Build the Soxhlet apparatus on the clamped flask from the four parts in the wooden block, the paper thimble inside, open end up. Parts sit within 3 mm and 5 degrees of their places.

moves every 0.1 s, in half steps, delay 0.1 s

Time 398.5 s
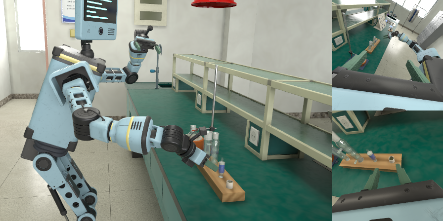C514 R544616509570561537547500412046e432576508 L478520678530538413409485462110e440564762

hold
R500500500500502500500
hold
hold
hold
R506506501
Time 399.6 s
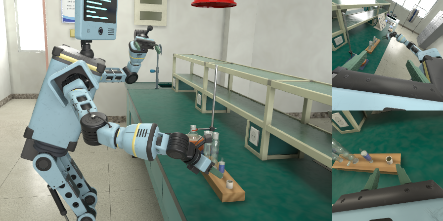C514 R552625510570561536546500411046e443585517 L478520678530538413409485462110e440564762

R551538527
R550530526
R537520520
R523512513
R509508504
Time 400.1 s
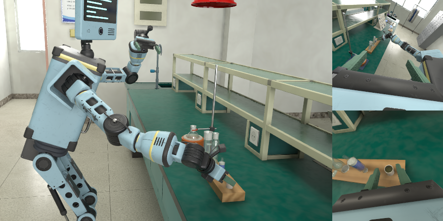C514 R564633516570561536546500411046e457587529 L478520678530538413409485462110e440564762

hold
hold
R500500500500500500476
hold
hold
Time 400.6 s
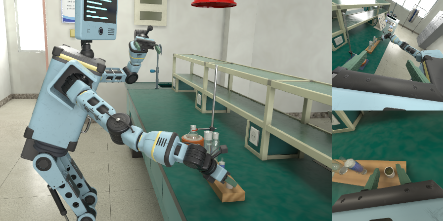C514 R565634516570562536546500411043e458587529 L478520678530538413409485462110e440564762

hold
hold
hold
R500492500502500501496
R500480500
R500460500500500500500
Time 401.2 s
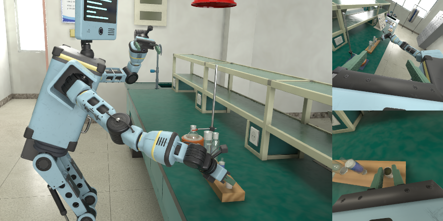C514 R565632516570561536546500411024e458586529 L478520678530538413409485462110e440564762

R498444499
R497434501
R493434505
R482442518500504500500
R469450532500506500500
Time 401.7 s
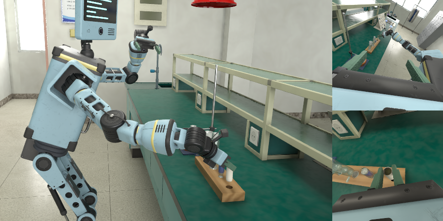C514 R563616518571562535544500410024e451582520 L478520678530538413409485462110e440564762

R458454546500508500500
R449454555500510500500
R444456566500510500500
R443458577500512500500
R446464585502512501500
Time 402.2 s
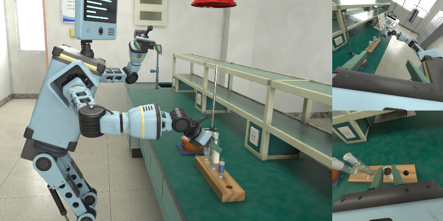C514 R551605532573562528537499407024e436574509 L477520678530538413409485462110e440564762

R452468590502514501500
R460474594502514501500
R467480597502516501500
R474486601500516500500
R480492601500516500500
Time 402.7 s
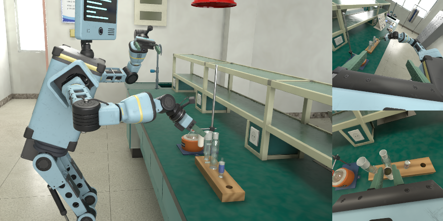C514 R539598560577562518523500403024e434571507 L477520678530538413409485462110e440564762

R482492598502514501500
R484494590502514501500
R488494572500512500500
R492496545
R496498522500502500500
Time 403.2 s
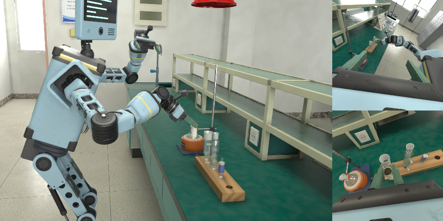C514 R535597580578562510512500401024e445582516 L478520678530538413409485462110e440564762

hold
hold
hold
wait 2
R504494500
R513484502
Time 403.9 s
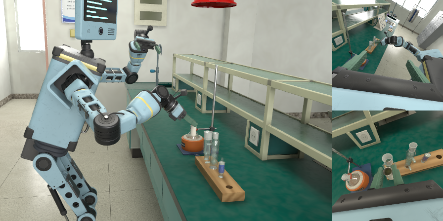C514 R535597582578562510512500401024e447584518 L478520678530538413409485462110e440564762

R533464505
R552450507500498500500
R566462510
R571486510
R550514506
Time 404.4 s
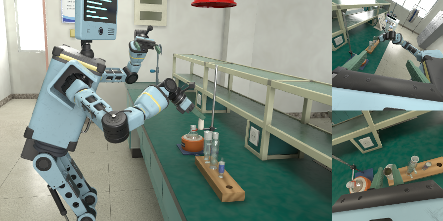C514 R548588583578562510513500401024e458584527 L478520678530538413409485462110e440564762

R523530502
R506540501
R501540498
R500542500
R500540500
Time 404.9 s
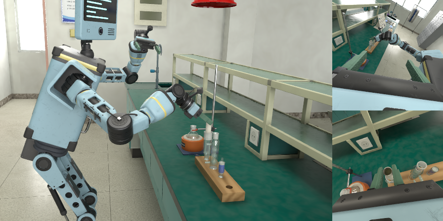C514 R553595584578562510513500401024e457587529 L477520678530538413409485462110e440564762

R500532500
R500520500
R500510500
hold
hold
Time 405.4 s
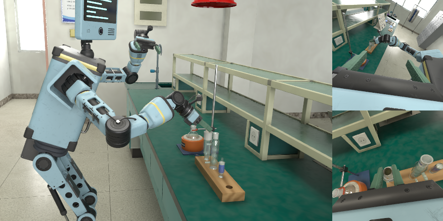C514 R553603584578562510513500401024e456590529 L478520678530538413409485462110e440564762

hold
R500500500500500500540
hold
hold
hold
